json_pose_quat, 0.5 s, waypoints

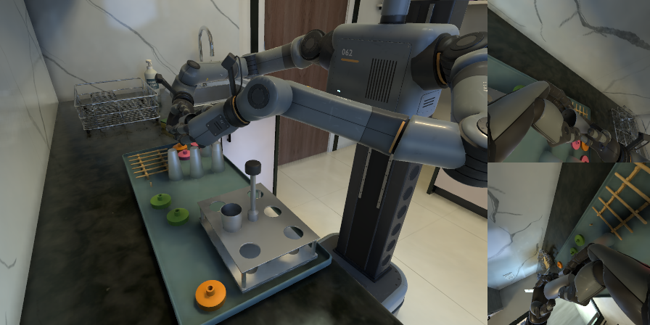R 597 -196 179, 10 96 26, 54 16 -82, 23, tips 17 25 124, 25 65 125, 6 66 125, -14 42 57. L 605 -123 200, -11 -96 -26, -87 -3 50, 34, tips 17 -19 123, 26 -69 125, 6 -70 125, -13 -40 61. Base. Camera 851 462 428, -49 -73 -48, -82 57 -2
{"right": {"position": [0.597, -0.196, 0.179], "rotation": [0.751, -0.595, -0.135, -0.254], "gripper": 0.023, "thumb": [0.017, 0.025, 0.124], "index": [0.025, 0.065, 0.125], "middle": [0.006, 0.066, 0.125], "ring": [-0.014, 0.042, 0.057]}, "left": {"position": [0.605, -0.123, 0.200], "rotation": [0.547, 0.666, -0.429, 0.270], "gripper": 0.034, "thumb": [0.017, -0.019, 0.123], "index": [0.026, -0.069, 0.125], "middle": [0.006, -0.070, 0.125], "ring": [-0.013, -0.040, 0.061]}, "base": [0.000, 0.000, 0.000]}

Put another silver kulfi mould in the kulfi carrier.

{"right": {"position": [0.597, -0.221, 0.170], "rotation": [0.700, -0.652, -0.164, -0.240], "gripper": 0.044, "thumb": [0.017, 0.016, 0.124], "index": [0.026, 0.076, 0.125], "middle": [0.006, 0.077, 0.124], "ring": [-0.013, 0.039, 0.064]}, "left": {"position": [0.580, -0.088, 0.205], "rotation": [0.511, 0.743, -0.381, 0.203], "gripper": 0.019, "thumb": [0.018, -0.032, 0.121], "index": [0.026, -0.063, 0.124], "middle": [0.006, -0.063, 0.123], "ring": [-0.013, -0.041, 0.058]}}
